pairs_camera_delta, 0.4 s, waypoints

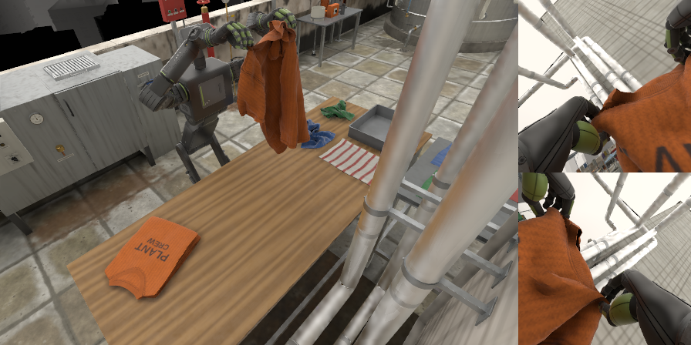R -40 -442 1000, 65 73 -21, 52 -63 -58, 0, tips 15 45 122, 22 60 125, 4 60 125, -13 54 121, -28 56 109. L 113 -552 1112, 65 73 -21, -18 42 89, 2, tips 15 -45 121, 20 -62 126, 4 -61 125, -13 -56 122, -27 -58 109. Base. Camera 1113, -4 -73 -68

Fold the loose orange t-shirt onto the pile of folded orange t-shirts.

R: position x=+0 y=+0 z=+0 thumb thumb_x=+3 thumb_y=+22 thumb_z=-11 index index_x=-1 index_y=-17 index_z=-7 middle middle_x=+0 middle_y=-9 middle_z=-4 ring ring_x=+0 ring_y=+0 ring_z=+0 little little_x=+0 little_y=+0 little_z=+0 | L: position x=+0 y=-1 z=+2 rotation rx=-0.1 ry=+0.0 rz=+0.0 grip=-2 thumb thumb_x=+3 thumb_y=-20 thumb_z=-10 index index_x=+0 index_y=+19 index_z=-7 middle middle_x=+0 middle_y=+7 middle_z=-3 ring ring_x=+0 ring_y=-1 ring_z=+0 little little_x=+0 little_y=-1 little_z=+0 | base forward=+0 left=+0 turn_left=+0.0
